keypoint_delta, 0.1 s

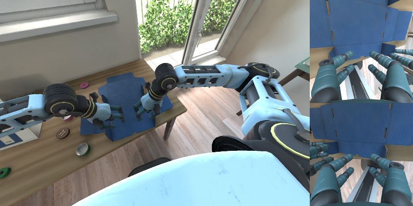R -49 425 227, -38 91 -12, 86 40 33, 37, tips 19 -26 131, 19 27 131, -19 27 131, -19 -27 131. L -169 423 201, 35 92 18, 87 -39 31, 34, tips 19 26 130, 19 -25 130, -19 -25 130, -19 25 130. Base. Head -20 55. Camera 535, 0 82 57, 100 0 0

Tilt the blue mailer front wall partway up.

R502499502530519517521501513t500504500i500494499m500494499r500506499 L519499535447522504461499510t500497500i500504500m500504500r500496500 B500500500
